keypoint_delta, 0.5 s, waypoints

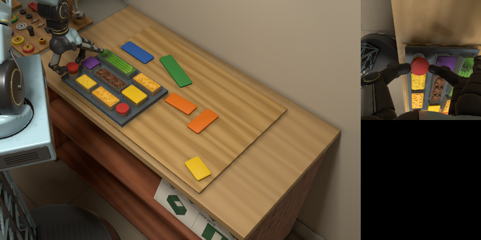R -402 1156 1288, 6 100 6, 68 -8 73, 39, tips 0 -35 158, 30 124 157, 0 28 161, -30 125 157. Base. Camera 1243, 1 75 66, 100 -2 0

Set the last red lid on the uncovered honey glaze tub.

R499503499510499512490501491t500502500i500500500m500494498r500502498 B500500500
